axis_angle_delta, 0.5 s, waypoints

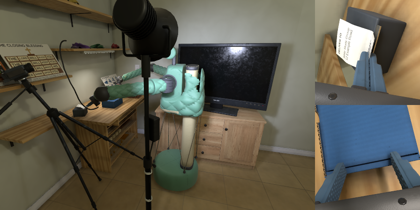R 796 -155 899, 0 53 -85, 100 1 0, 70. L 888 284 893, 76 32 -56, -51 -22 -83, 0. Base. Camera -241 1662 1458, 26 -91 -32, -96 -27 0

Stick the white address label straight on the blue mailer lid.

right position: -0.1 0.3 -0.9; rotation: -0.51 0.86 -0.01 0.2
left position: 1.0 0.4 3.8; rotation: -0.45 0.89 -0.07 0.9; gripper: 0.0
base: 0.0 0.0 0.0
